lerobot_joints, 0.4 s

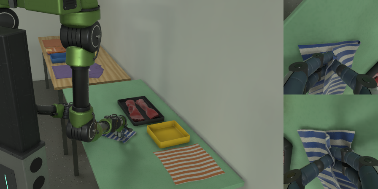R joints -14 -12 82 -85 -8 -81, 509 -124 46, 48 17 -86, -88 7 -48, 0, tips 0 -4 142, 12 6 145, -12 7 146. L joints -22 -13 83 -85 -18 -77, 494 96 46, 49 -15 -86, 87 11 48, 0, tips 0 4 146, 12 -4 148, -12 -5 147. Torso joints 840. Base. Camera -764 -947 1014, 79 44 -43, 50 -87 3
{"right_j1.pos": -13.9, "right_j2.pos": -12.2, "right_j3.pos": 82.1, "right_j4.pos": -84.8, "right_j5.pos": -8.2, "right_j6.pos": -81.1, "right_grip.pos": 0, "right_thumb_x.pos": 0.0, "right_thumb_y.pos": -4.4, "right_thumb_z.pos": 142.4, "right_index_x.pos": 11.5, "right_index_y.pos": 6.1, "right_index_z.pos": 145.2, "right_middle_x.pos": -11.5, "right_middle_y.pos": 6.6, "right_middle_z.pos": 145.6, "left_j1.pos": -22.3, "left_j2.pos": -12.8, "left_j3.pos": 82.6, "left_j4.pos": -85.1, "left_j5.pos": -18.3, "left_j6.pos": -76.7, "left_grip.pos": 0, "left_thumb_x.pos": 0.0, "left_thumb_y.pos": 4.4, "left_thumb_z.pos": 145.9, "left_index_x.pos": 11.5, "left_index_y.pos": -3.6, "left_index_z.pos": 147.9, "left_middle_x.pos": -11.5, "left_middle_y.pos": -4.8, "left_middle_z.pos": 147.1, "t1.pos": 840.3, "forward.pos": 0.0, "left.pos": 0.0, "turn_left.pos": 0.0}

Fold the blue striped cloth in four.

{"right_j1.pos": -14.9, "right_j2.pos": -13.4, "right_j3.pos": 79.5, "right_j4.pos": -115.3, "right_j5.pos": -10.2, "right_j6.pos": -50.2, "right_grip.pos": 0, "right_thumb_x.pos": 0.0, "right_thumb_y.pos": 5.1, "right_thumb_z.pos": 137.5, "right_index_x.pos": 11.5, "right_index_y.pos": -2.8, "right_index_z.pos": 141.1, "right_middle_x.pos": -11.5, "right_middle_y.pos": -2.4, "right_middle_z.pos": 141.1, "left_j1.pos": -24.3, "left_j2.pos": -13.9, "left_j3.pos": 79.8, "left_j4.pos": -98.9, "left_j5.pos": -20.7, "left_j6.pos": -61.9, "left_grip.pos": 0, "left_thumb_x.pos": 0.0, "left_thumb_y.pos": -12.8, "left_thumb_z.pos": 137.0, "left_index_x.pos": 11.5, "left_index_y.pos": 11.6, "left_index_z.pos": 140.3, "left_middle_x.pos": -11.5, "left_middle_y.pos": 7.9, "left_middle_z.pos": 140.8, "t1.pos": 840.4, "forward.pos": 0.2, "left.pos": 0.0, "turn_left.pos": 0.0}
